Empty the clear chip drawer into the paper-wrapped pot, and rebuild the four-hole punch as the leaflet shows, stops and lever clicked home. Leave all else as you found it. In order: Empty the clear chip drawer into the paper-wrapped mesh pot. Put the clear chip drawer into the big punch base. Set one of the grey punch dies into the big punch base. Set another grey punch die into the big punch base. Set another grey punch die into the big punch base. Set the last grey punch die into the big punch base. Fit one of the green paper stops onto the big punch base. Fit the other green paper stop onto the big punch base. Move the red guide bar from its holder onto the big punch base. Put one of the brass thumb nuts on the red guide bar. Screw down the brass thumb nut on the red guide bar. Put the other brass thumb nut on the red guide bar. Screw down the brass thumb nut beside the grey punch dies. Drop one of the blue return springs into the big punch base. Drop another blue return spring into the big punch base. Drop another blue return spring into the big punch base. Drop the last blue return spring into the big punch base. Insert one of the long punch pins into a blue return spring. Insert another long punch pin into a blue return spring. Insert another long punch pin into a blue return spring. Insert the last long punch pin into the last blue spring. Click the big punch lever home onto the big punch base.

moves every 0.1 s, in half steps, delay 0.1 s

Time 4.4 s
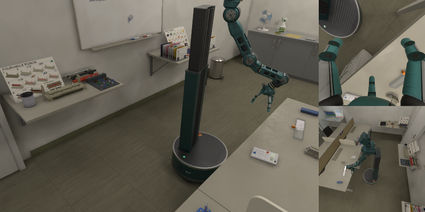C531 R706712619500600500587500450148t500416653i573542653m427542653e666629634

hold
R512496497496508498500t500506500i495497500m505497500
R530490491488520493500t500512500i490494500m510494500
R544484486482530490500i490494500m510494500
R545484485482532490500t500509500i491495500m509495500
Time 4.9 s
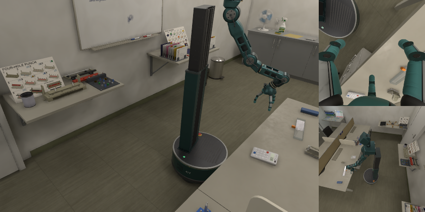C531 R711711618503600493580493440131t500426653i564537653m436537653e666629635

R545482488484534489500t500506500i491495500m509495500
R543480489484534489500t500505500i491495500m509495500
R541478493486534490500t500505500i491495500m509495500
R540478496489536490500t500507500i491495500m509495500
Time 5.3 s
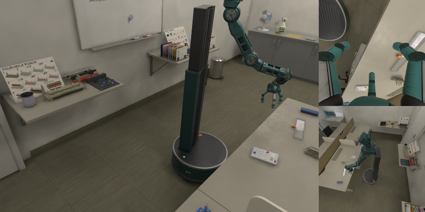C531 R721706615507598479560479423108t500434653i553530653m447530653e668628636

R538478497491536489500t500508500i491495500m510495500
R538476497491536489500t500508500i490494500m510494500
R536474501494536490500t500508500i490494500m510494500
R534474505496538490500t500508500i490494500m510494500
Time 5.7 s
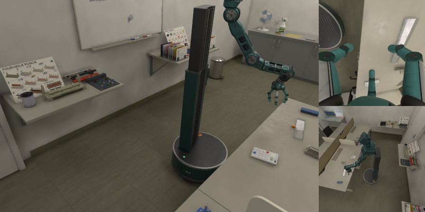C531 R729701615507596472536471411084t500444653i541524653m459524653e670627636

R533474507496538490500t500508500i490494500m510494500
R531474508497538492500t500508500i490494500m510494500
R532474513500538493500t500511500i495497500m505497500
R531474516504538491500t500512500i495497500m504497500
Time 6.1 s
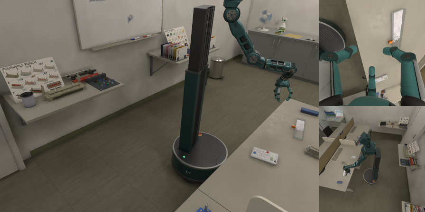C531 R735696617504595469509469405062t500455653i532518653m468518653e672626637

R531472518506536491500t500512500
R527472521506536491500t500505498i491495497m509495497
R528472522507538493500t500514496i480488492m520488492
R526474526508538495500t500503499i497498499m503498499
